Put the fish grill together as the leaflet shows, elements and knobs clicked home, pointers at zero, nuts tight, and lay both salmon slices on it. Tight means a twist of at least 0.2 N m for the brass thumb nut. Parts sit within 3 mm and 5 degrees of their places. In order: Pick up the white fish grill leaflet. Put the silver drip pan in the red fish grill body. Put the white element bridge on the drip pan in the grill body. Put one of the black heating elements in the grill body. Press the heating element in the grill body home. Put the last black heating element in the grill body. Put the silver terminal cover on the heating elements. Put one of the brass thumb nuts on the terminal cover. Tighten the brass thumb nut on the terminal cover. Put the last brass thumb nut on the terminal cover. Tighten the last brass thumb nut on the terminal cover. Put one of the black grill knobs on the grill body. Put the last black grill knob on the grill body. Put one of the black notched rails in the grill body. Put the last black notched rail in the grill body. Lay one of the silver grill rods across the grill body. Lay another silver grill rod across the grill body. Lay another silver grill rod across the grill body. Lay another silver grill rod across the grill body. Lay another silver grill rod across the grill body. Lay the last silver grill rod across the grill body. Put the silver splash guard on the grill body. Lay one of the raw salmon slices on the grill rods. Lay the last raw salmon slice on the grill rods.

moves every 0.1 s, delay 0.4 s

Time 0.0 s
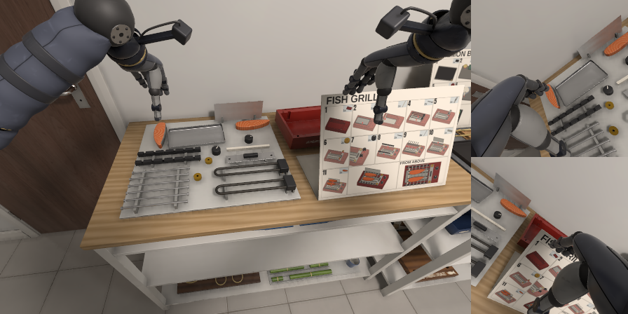C544 R572562350500600500489500599096t515488623i521606624m504606625r487607622l472604602e622509261 L458570364500600500512500401096t515512623i521394624m504394625r487393622l472396602e401555296 E493544

hold
E490502
E464506
E431511
E404515
E392517
E400516
E427511
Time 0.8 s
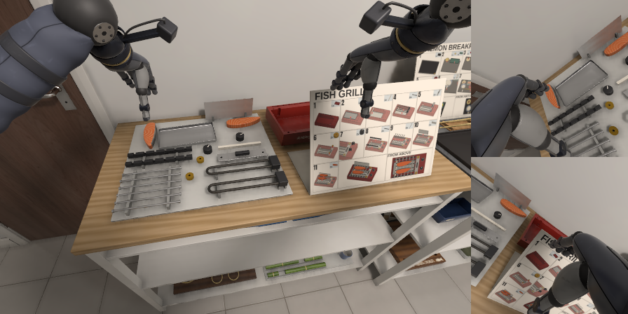C545 R561562356500600500480500598096t515488623i521606624m504606625r487607622l472604602e619508271 L447569360500600500520500402096t515512623i521394624m504394625r487393622l472396602e396555287 E489545

hold
hold
hold
hold
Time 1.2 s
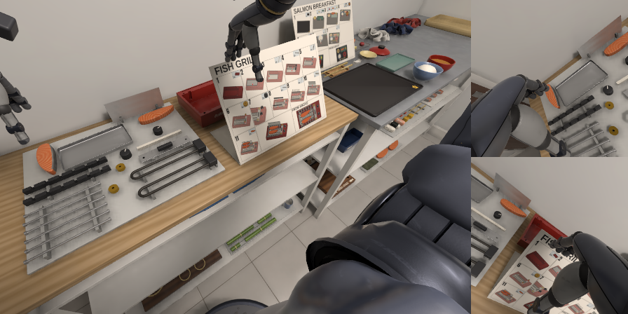C549 R502561369500600500440500580096t515488623i521606624m504606625r487607622l472604602e590507316 L396568324500600500560500420096t515512623i521394624m504394625r487393622l472396602e381554237 E463549

hold
hold
hold
R500498500 L500498500
R500494500e500494500 L500494500e500494500
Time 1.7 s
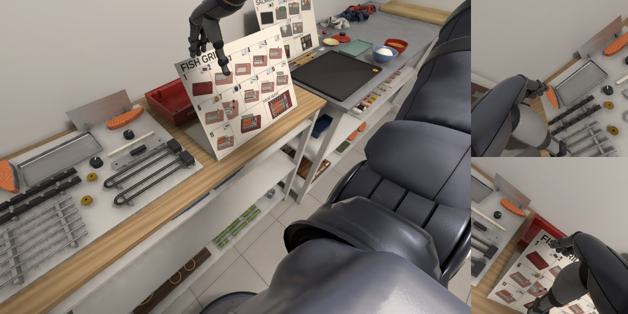C550 R488560368500600500433500574096t515488623i521606624m504606625r487607622l472604602e581507324 L388568313500600500567500426096t515512623i521394624m504394625r487393622l472396602e381553225 E458550

R500489500e500488500 L500489500e500488500
R500483499e500483500 L500483499e500483500
R500478499e500480500 L500478499e500480500
R500473500e500478499 L500474500e501477501
R500476500e500479499 L500477500e500478501
R500480500e500480500 L500480500e500480500
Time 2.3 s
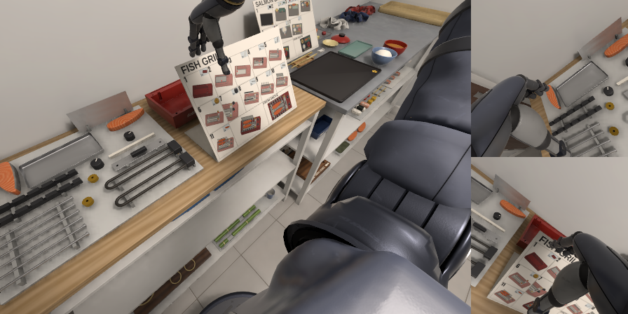C550 R488560368500600500433500574096t515488623i521606624m504606625r487607622l472604602e581506324 L388567313500600500567500426096t515512623i521394624m504394625r487393622l472396602e381553225 E458550

R500481500e500480500 L500480500e500480500
R500480500e500480500 L500480500e500480500
R500479499e500480500 L501480500e500480500
R500480499e500480500 L501481500e500481500
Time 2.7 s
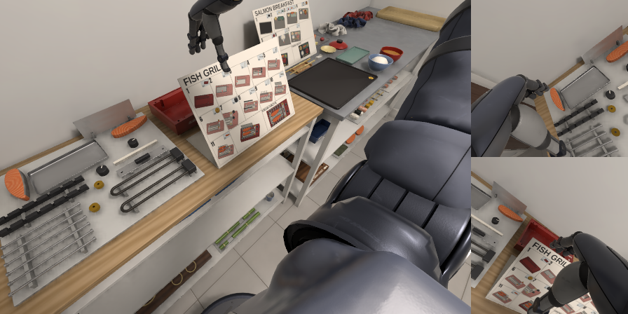C550 R488558368500600500433500574096t515488623i521606624m504606625r487607622l472604602e581505324 L388566313500600500567500426096t515512623i521394624m504394625r487393622l472396602e381551226 E458550

R500481500e500480500 L500481500e500481500
R500480500e500480500 L500480500e500480500
R500480500e500480500 L500480500e500480500
R500480500e500480500 L500480499e500480500
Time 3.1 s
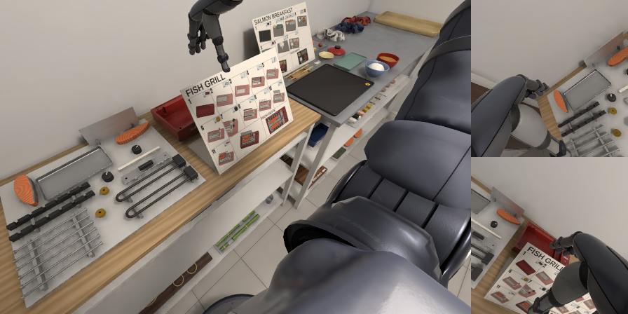C550 R488558368500600500433500574096t515488623i521606624m504606625r487607622l472604602e581506324 L388566313500600500567500426096t515512623i521394624m504394625r487393622l472396602e381552226 E458550

R500480500e500480500 L500480499e500480500
R500481500e500480500 L500481500e500480500
R500480500e500480500 L500480500e500480500
R500481500e500481500 L500481500e500481500
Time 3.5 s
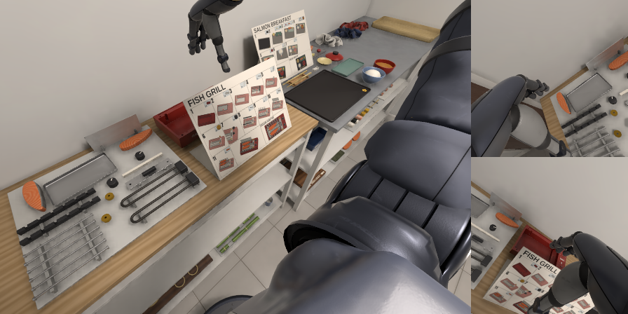C550 R488559368500600500433500574096t515488623i521606624m504606625r487607622l472604602e581506324 L388566313500600500567500426096t515512623i521394624m504394625r487393622l472396602e381552226 E458550

R500486499e500482501 L500485500e499484499
R500492499e500487501 L500492500e499489498
hold
hold
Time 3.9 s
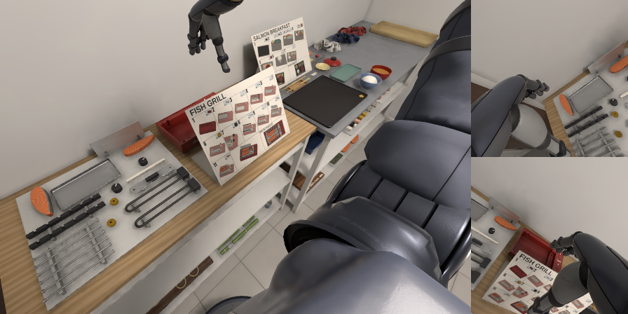C550 R488559368500600500433500574096t515488623i521606624m504606625r487607622l472604602e581506324 L388566313500600500567500426096t515512623i521394624m504394625r487393622l472396602e381552226 E458550

hold
hold
hold
R502506508500499499500t500506501i500494501m500493500r500493500l500495503 L496504489500497500500
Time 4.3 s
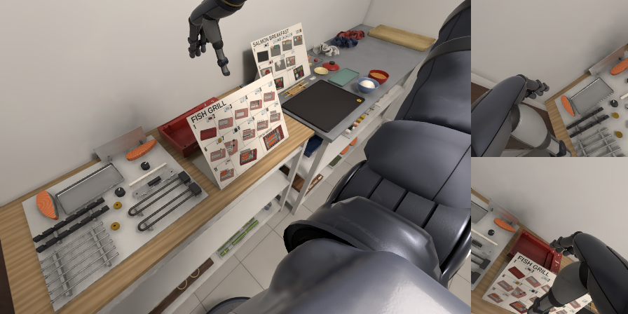C550 R488560368500600500433500574096t515488623i521606624m504606625r487607622l472604602e581507325 L388568313500600500567500426096t515512623i521394624m504394625r487393622l472396602e381553225 E458550

R504514518499498498500t500512501i500488501m500488500r500488500l500491505 L491510478500494500500
R504521526498498498500t500512501i500487501m500488500r500488500l501491504 L486516468500491500500
R504524532498498498500t500512500i500489500m500488500r500488500l501490504 L482520461500488500500
R506526534497497497500t500512500i500489500m500488500r500488500l500492503 L481522458500487500500
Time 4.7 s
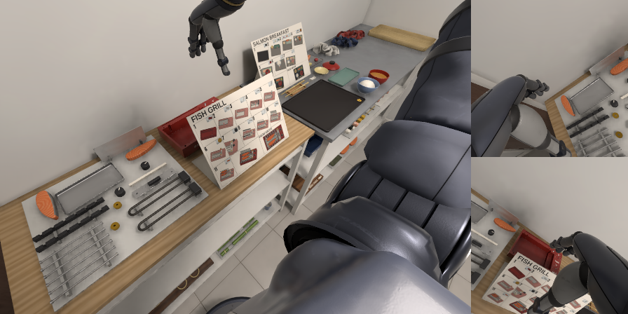C550 R488560368500600500433500574096t515488623i521606624m504606625r487607622l472604602e581506324 L388568313500600500567500426096t515512623i521394624m504394625r487393622l472396602e381553225 E458550

R507527535498497497500t500512500i500489500m500488500r500488500l500487502 L481522457500487500500
R506527535498497498500t500512500i500489500m500488500r500488500l500487501 L482522456499487499500
R506527535498497497500t500504500i500499500m500499500r500495500l500495500 L482522456499487499500e499506459
R506527535498497497500t501516498i500493499m500496499r500496500l500497499 L481522457499487500500
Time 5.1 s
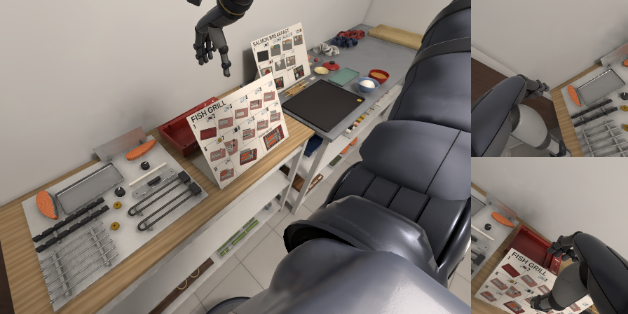C550 R490569379503600497431504572075t515502624i521591626m504592625r488592622l473594607e579511330 L382574300500600500576500436096t515512623i521394624m504394625r487393622l472396602e378558213 E458550

R506527535498497498500t500503500i500496500m500496500r500498500 L481522457500487500500
R506527535498497498500t500503500i500496500m500497500 L481522457500487500500
R506526534498497497500t501513497i500490498m500494499 L481521457499487500500
R506526534498497497500t500498500i500501500m500499500 L482521458499487500500
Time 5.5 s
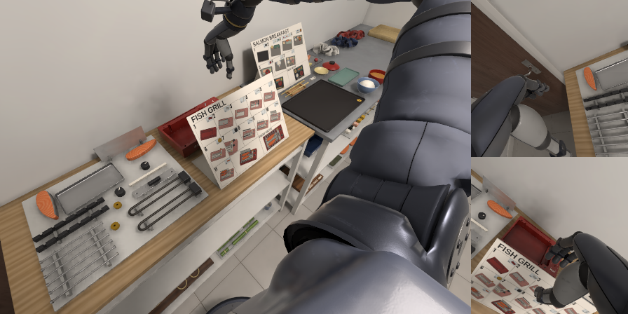C550 R494583396509599493427512568050t515515624i521580626m504580625r488578622l472580610e570519339 L373586278500600500589500454096t515512623i521394624m504394625r487393622l472396602e376564190 E458550

R506526533498498498500i500502500 L483521460500488500500
R505521526499498498500i500505501 L486516468500490500500
R504514518499499499500 L490511478500493500500
R502507509 L495505489
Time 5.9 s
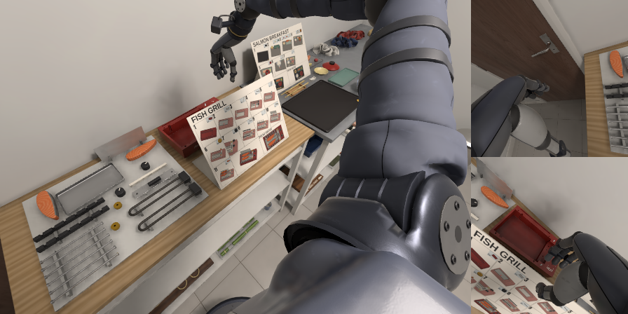C550 R496593410513599489425517564036t516523624i521573625m504576625r488576622l473578609e563526345 L366594262500600500596500471096t515512623i521394624m504394625r487393622l472396602e378565176 E458550

R501502503 L499502496
hold
hold
R503505496
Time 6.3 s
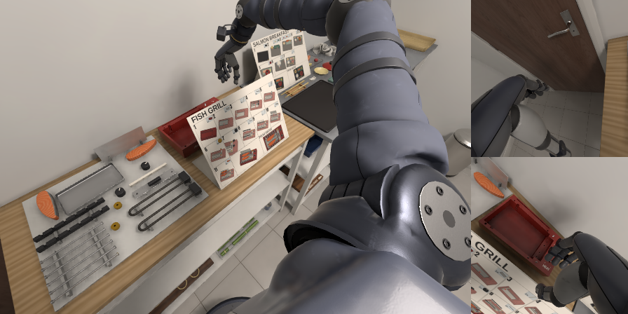C550 R498603421516598487424521561041t515519624i521575625m504575625r488576622l473578609e553535350 L359602248500600501599500486096t515512623i521394624m504394625r487393622l472396602e383564163 E458550

R506511493
R508514493
R508515493 L501499500
R507516493
